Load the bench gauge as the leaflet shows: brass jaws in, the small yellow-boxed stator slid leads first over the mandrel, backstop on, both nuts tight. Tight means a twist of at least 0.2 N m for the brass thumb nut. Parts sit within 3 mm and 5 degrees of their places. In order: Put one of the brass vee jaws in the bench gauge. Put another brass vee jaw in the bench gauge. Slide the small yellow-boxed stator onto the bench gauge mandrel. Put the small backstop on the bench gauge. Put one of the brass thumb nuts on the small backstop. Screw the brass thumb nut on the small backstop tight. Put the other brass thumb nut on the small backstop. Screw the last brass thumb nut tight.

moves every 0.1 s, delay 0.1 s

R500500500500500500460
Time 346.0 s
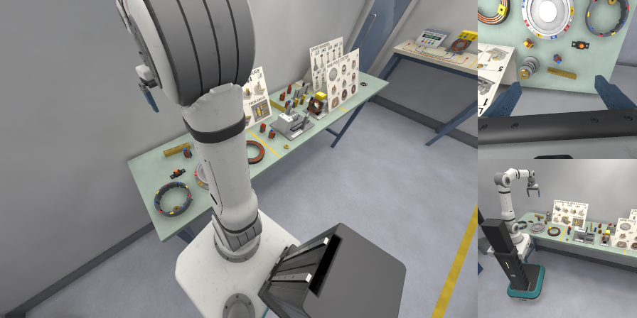C553 R444584377500600501434501425110e491515297 E451553

R497506501499496498460
R491517502497491496460
R484530505495483492460
R478540507494477489460
R475547508494473486460
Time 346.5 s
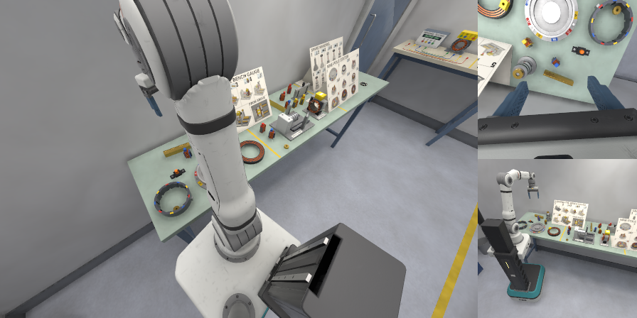C553 R439592378508600497447501415084e487517302 E451553

R474551508495472485463
R474551509496471485500
R474551509497471485500
R473551510499471484500
R473551511501471484500
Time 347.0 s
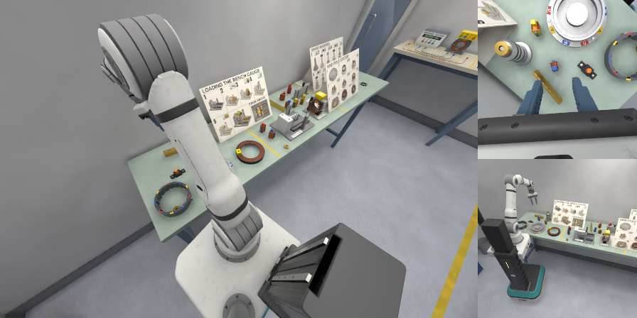C553 R426617383535594499494501400043e467527318 E451553

R473550511502471484500
R473548511503472485500
R475542510504475487500
R480533508504480491500
R488520505503487494500
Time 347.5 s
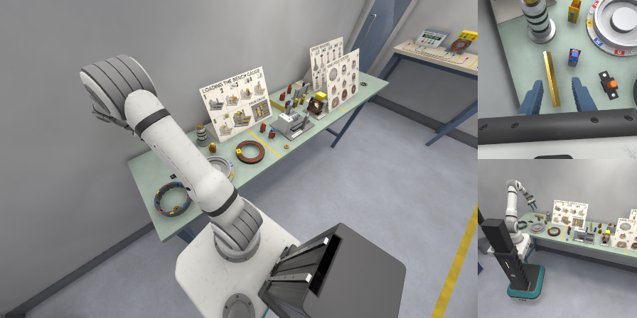C553 R414640388554581523540500408043e446542325 E451553

R495508502
hold
R500499500
hold
R501502501
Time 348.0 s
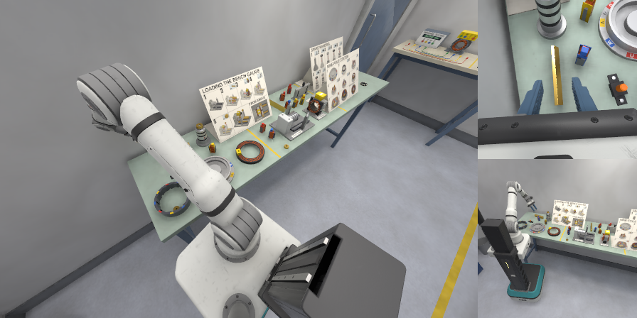C553 R411644389554579529547500412043e441546325 E451553

R504511503
R508521505501500500500
R510531507
R511535508
R510534507
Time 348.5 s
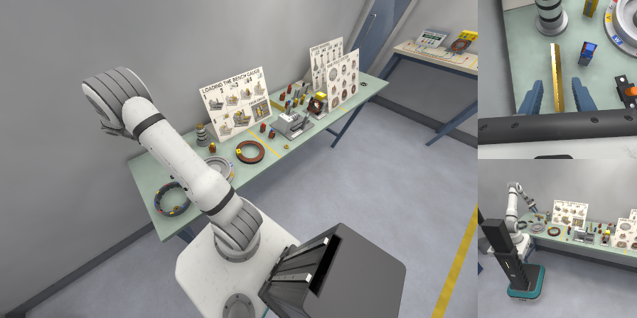C553 R414653391555578530547500412043e440548328 E451553

R507530504
R503522502
R501514501
R501507500501500501500
hold
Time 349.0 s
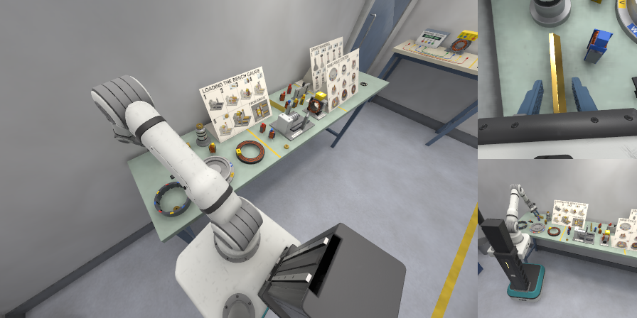C553 R416665393554578530547501412043e437554332 E451553

hold
hold
R499500500500500500460
R500500500500500500460
R500500500500500500460
hold
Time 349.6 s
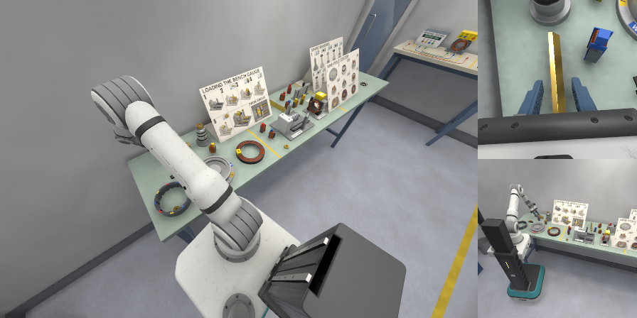C553 R417665393554579530547501412037e437555332 E451553

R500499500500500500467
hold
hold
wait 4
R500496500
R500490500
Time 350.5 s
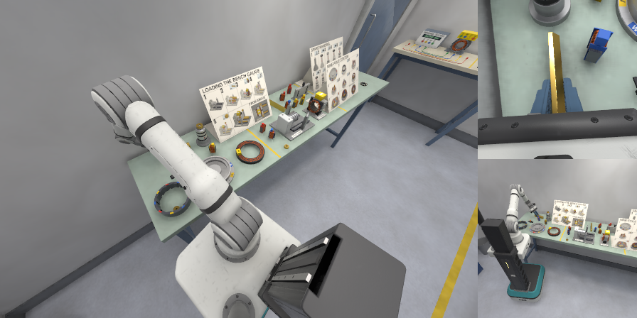C553 R417665393554579530547501412018e437555332 E451553

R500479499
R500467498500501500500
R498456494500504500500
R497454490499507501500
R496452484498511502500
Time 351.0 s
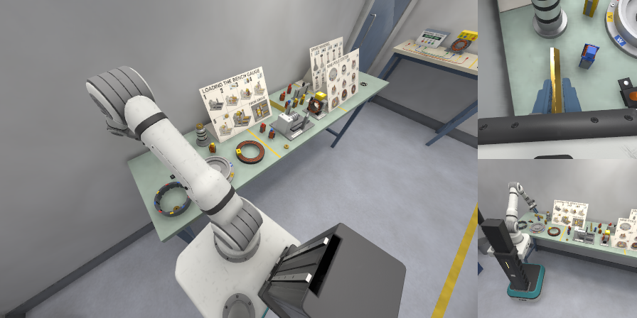C553 R416651392554579528544502410011e441548329 E451553

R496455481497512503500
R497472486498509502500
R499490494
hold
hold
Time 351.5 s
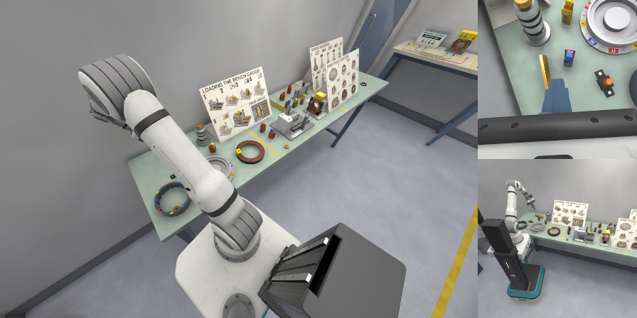C553 R415637386555582519532501405000e445542324 E451553

R501500500
R500500500500500500540
R500500500500500500540
R500499499500500500540
R500499500500500500534
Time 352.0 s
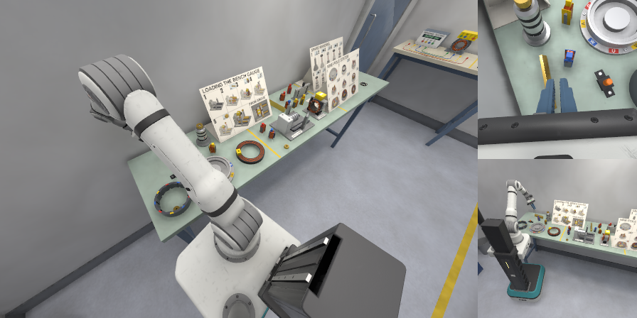C553 R415637386555581519532501405012e445542325 E451553

R500500500
hold
hold
hold
R500505502500499500500
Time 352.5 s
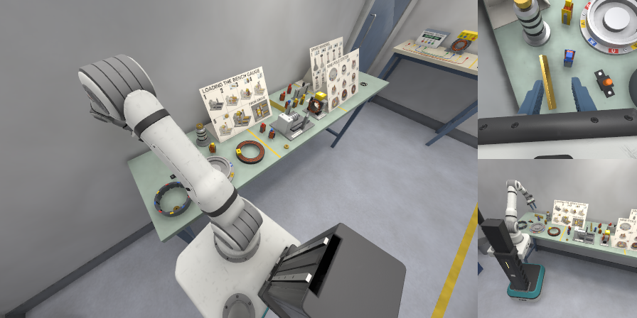C553 R415637386555581519532501405042e445542325 E451553

R501514505500497499500
R501526510501496498500
R501536513501494498500
R501540514501493498500
R502539512500494498500
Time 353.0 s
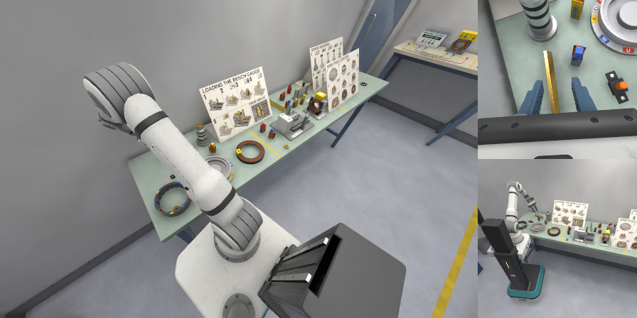C553 R415648390555580523538500408042e442546328 E451553

R501534509500496499500
R500529506501497499500
R500522503
R501516500
R501510500
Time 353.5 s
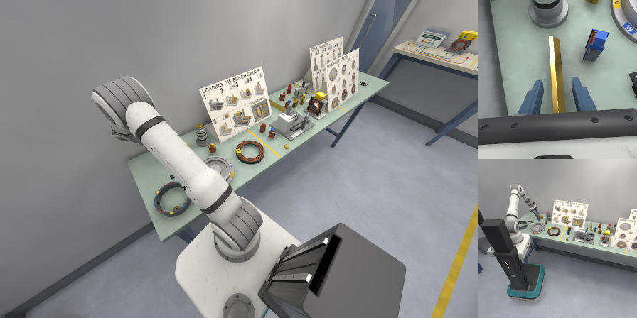C553 R415663393556578527544500410042e437555333 E451553

hold
R500501500
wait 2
R500500500500500500460
R500500500500500500460
R500500500500500500460
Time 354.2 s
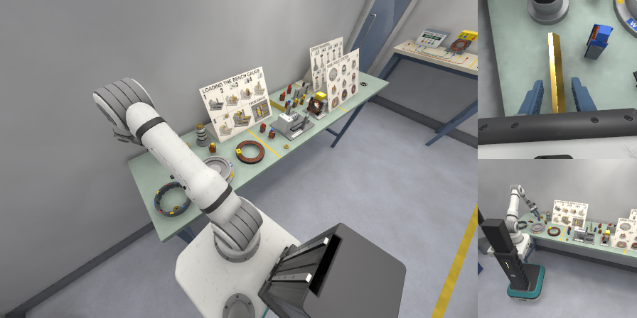C553 R415665393556579527544500410040e436556333 E451553

hold
hold
hold
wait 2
R500496500
R500491500
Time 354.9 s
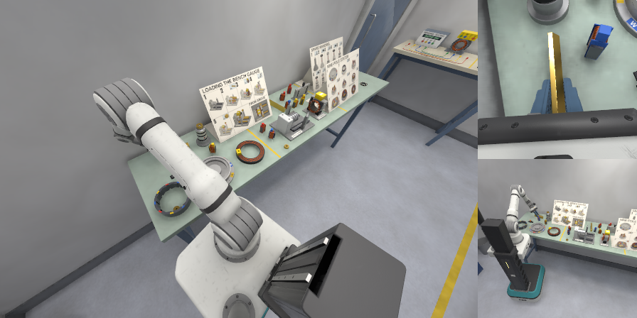C553 R415665393556579527544500410018e436556333 E451553

R500483500
R500473499500500500500
R500468499
R500469499
R500477499
